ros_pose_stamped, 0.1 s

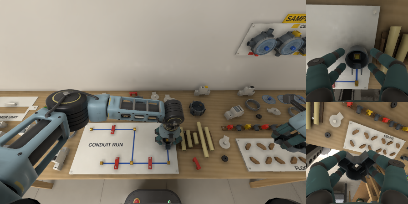R 297 -439 1071, 1 -15 -99, 31 -94 14, 40, tips 19 -28 130, 19 28 131, -19 30 131, -19 -30 131. L 366 -69 890, 0 0 -100, 1 -100 0, 50, tips 19 34 131, 19 -33 131, -19 -33 131, -19 33 131. Base. Head 0 52. Camera 128 -3 1476, 61 0 -79, 0 -100 0
right_pose: {position: {x: 0.2967, y: -0.4395, z: 1.0706}, orientation: {x: 0.985, y: 0.158, z: -0.008, w: 0.072}}
right_gripper: {position: 0.0401}
right_thumb: {thumb_x: 0.0187, thumb_y: -0.0283, thumb_z: 0.1302}
right_index: {index_x: 0.0186, index_y: 0.0280, index_z: 0.1306}
right_middle: {middle_x: -0.0186, middle_y: 0.0302, middle_z: 0.1307}
right_ring: {ring_x: -0.0186, ring_y: -0.0304, ring_z: 0.1310}
left_pose: {position: {x: 0.3662, y: -0.0691, z: 0.8903}, orientation: {x: -1.000, y: -0.006, z: 0.001, w: 0.001}}
left_gripper: {position: 0.0501}
left_thumb: {thumb_x: 0.0191, thumb_y: 0.0337, thumb_z: 0.1308}
left_index: {index_x: 0.0186, index_y: -0.0326, index_z: 0.1311}
left_middle: {middle_x: -0.0186, middle_y: -0.0327, middle_z: 0.1313}
left_ring: {ring_x: -0.0186, ring_y: 0.0328, ring_z: 0.1314}
base: {forward: 0.0000, left: 0.0000, turn_left: 0.000}
head: {pan: -0.001, tilt: 0.909}

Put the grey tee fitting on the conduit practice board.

right_pose: {position: {x: 0.2959, y: -0.4167, z: 1.0668}, orientation: {x: 0.983, y: 0.167, z: -0.008, w: 0.072}}
right_gripper: {position: 0.0256}
right_thumb: {thumb_x: 0.0187, thumb_y: -0.0150, thumb_z: 0.1274}
right_index: {index_x: 0.0186, index_y: 0.0070, index_z: 0.1246}
right_middle: {middle_x: -0.0186, middle_y: 0.0065, middle_z: 0.1240}
right_ring: {ring_x: -0.0186, ring_y: -0.0056, ring_z: 0.1231}
left_pose: {position: {x: 0.3662, y: -0.0672, z: 0.9228}, orientation: {x: -1.000, y: -0.006, z: 0.001, w: 0.001}}
left_gripper: {position: 0.0580}
left_thumb: {thumb_x: 0.0190, thumb_y: 0.0372, thumb_z: 0.1307}
left_index: {index_x: 0.0186, index_y: -0.0366, index_z: 0.1311}
left_middle: {middle_x: -0.0186, middle_y: -0.0373, middle_z: 0.1312}
left_ring: {ring_x: -0.0186, ring_y: 0.0375, ring_z: 0.1313}
base: {forward: 0.0001, left: 0.0001, turn_left: 0.000}
